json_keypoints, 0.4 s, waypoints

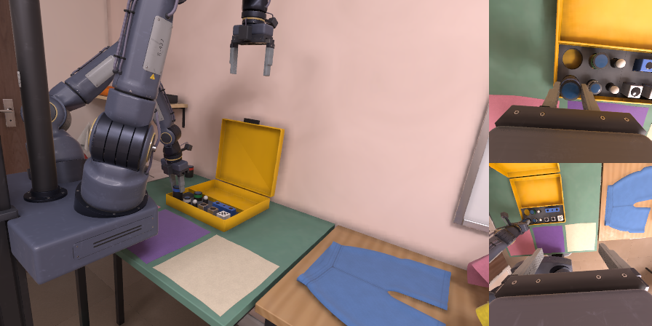R 434 -250 537, 0 0 -100, 0 -100 0, 110. L 449 71 77, 19 0 -98, 0 -100 0, 39. Base. Camera -272 -771 502, 78 57 -27, 60 -79 8
{"right": {"points": [434.4, -250.6, 657.1, 434.2, -185.5, 537.2, 434.2, -315.5, 537.1]}, "left": {"points": [426.6, 70.4, 195.1, 449.5, 41.4, 77.2, 449.5, 100.4, 77.4]}, "base": [0.0, 0.0, 0.000]}

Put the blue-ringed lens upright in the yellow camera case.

{"right": {"points": [434.3, -250.6, 657.2, 434.1, -185.5, 537.2, 434.1, -315.5, 537.1]}, "left": {"points": [426.2, 70.1, 183.7, 449.2, 44.0, 65.9, 449.3, 97.1, 66.1]}, "base": [0.1, 0.0, 0.000]}
